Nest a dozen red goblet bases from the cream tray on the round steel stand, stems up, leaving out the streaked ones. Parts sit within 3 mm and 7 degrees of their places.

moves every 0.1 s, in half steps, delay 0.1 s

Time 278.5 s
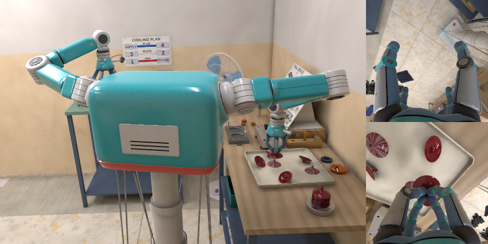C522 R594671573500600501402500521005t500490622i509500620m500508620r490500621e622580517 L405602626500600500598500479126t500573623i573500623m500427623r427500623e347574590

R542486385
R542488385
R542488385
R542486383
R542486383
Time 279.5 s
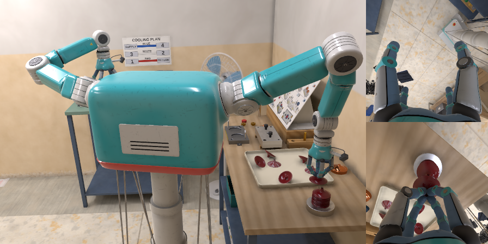C522 R617667515500600500402500520005t500490622i509500620m500508620r490500621e607549484 L405602625500600501598500479126t500573623i573500623m500427623r427500623e347574590

R507510481
R502508494
hold
R500500500t500506496r506500497
hold
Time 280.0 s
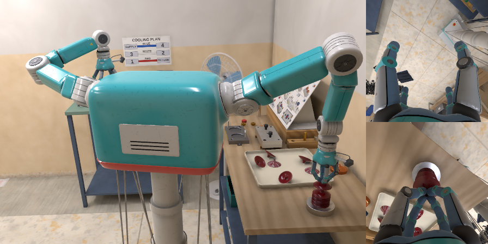C522 R617670513500600500402500520005t500490622i509500620m500508620r490500621e608550484 L405602625500600501598500479126t500573623i573500623m500427623r427500623e347574590

hold
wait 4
R499498502
Ri492500495
hold
hold
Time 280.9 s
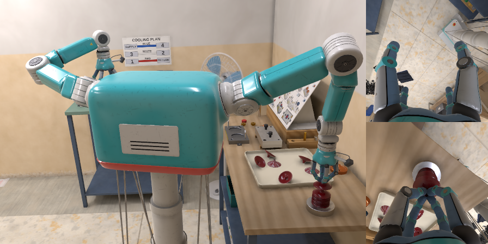C522 R617670513500600500402500520005t500490621i509500620m500508620r490500621e608550485 L405602625500600501598500479126t500573623i573500623m500427623r427500623e347574590

R501512498
R501526498
R500528500
R500524500t500504498i495500497m500495497r504500498
R498516499t500501499i498500499m500498499r501500499
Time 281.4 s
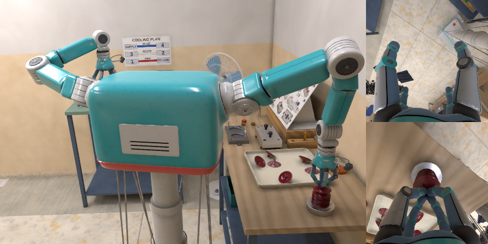C522 R618675513500600500402500520005t500490621i508500620m500508620r490500621e611555487 L406602625500600501598500479126t500573623i573500623m500427623r427500623e347574590

R499506497t500499500i501500500m500501500r499500500
R501500498t500498500i502500500m500502500r498500500
Rm500502500
hold
Rr499500500
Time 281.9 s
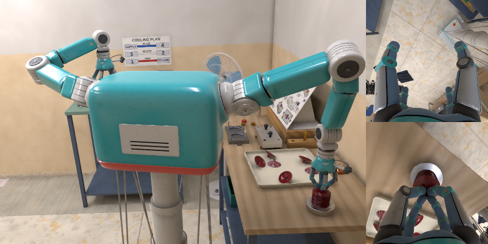C522 R617677513500600500402500520009t500488621i510500620m500510620r488500621e612556488 L405602625500600501598500479126t500573623i573500623m500427623r427500623e347574590

R500494500t500497500i504500501m500505501r497500501
R500480500501502503500t500496501i505500502m500506502r495500502
R499468508499502504500t500495502i506500503m500507503r495500502
R494468545495504507500i505500502m500505502r496500501
R488476587493508512500t500497501r497500501
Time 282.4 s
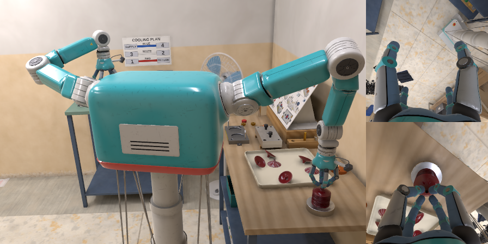C522 R617673514498600500402499521018t500484622i515500622m500515622r485500622e610553487 L405602625500600501598500479126t500573623i573500623m500427623r427500623e347574590

R484490613492510516500
R483500622491510518500t500499500
R483508624492510516500
R482512621492510516500i501500500
R479522611492510516500
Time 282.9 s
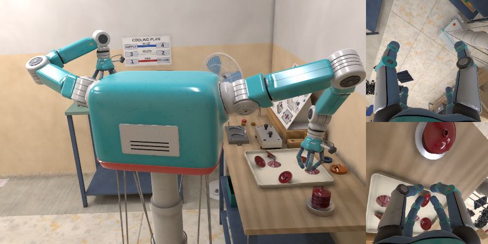C522 R612672546483598492406486531023t500481623i518500623m500518623r482500623e620570502 L405602625500600501598500479126t500573623i573500623m500427623r427500623e347574590

R477530598493508514500e517570581
R482530562495506509500e508548560
R488526528499504504500e502528535
R494516504
R498506499
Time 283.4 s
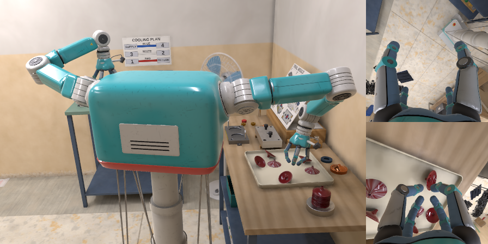C522 R607679564473595488409479537023t500481623i519500623m500518623r482500623e622581515 L405602626500600501598500479126t500573623i573500623m500427623r427500623e347574590

R500502500
hold
hold
hold
hold
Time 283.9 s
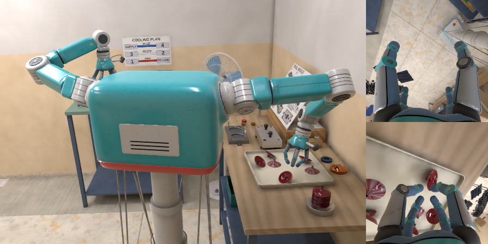C522 R607680565473596488410479537023t500481623i519500623m500518623r482500623e622582515 L405602626500600501598500479126t500573623i573500623m500427623r427500623e347574590

hold
R497506497
R491518495
R488534493501498498500
R485542495
